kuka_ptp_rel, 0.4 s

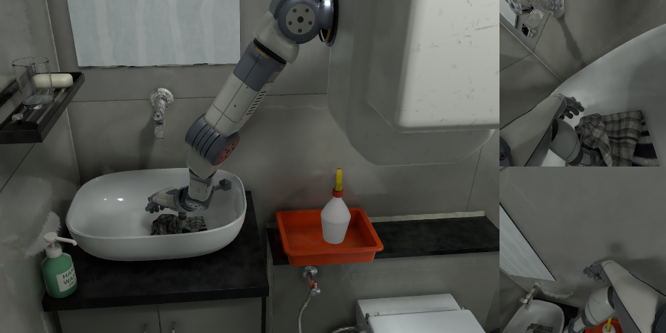R joints 74 43 -35 115 -102 83 -97, 443 -40 1418, -2 75 -66, 100 -3 -6, 96, tips 15 -12 123, 21 106 124, 4 106 125, -13 107 122, -28 104 102. L joints -1 35 -31 48 115 29 -45, 358 457 810, 25 23 -94, -76 -56 -33, 78, tips 15 0 124, 21 -93 125, 4 -94 126, -13 -93 122, -28 -94 107. Torso joints 797. Camera -772 342 1544, 88 -8 -46, -10 -100 0

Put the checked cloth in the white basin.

L: PTP_REL {A1 -10.87, A2 9.18, A3 4.23, A4 23.39, A5 19.61, A6 7.19, A7 -17.33}
L: GRIP(79.0)
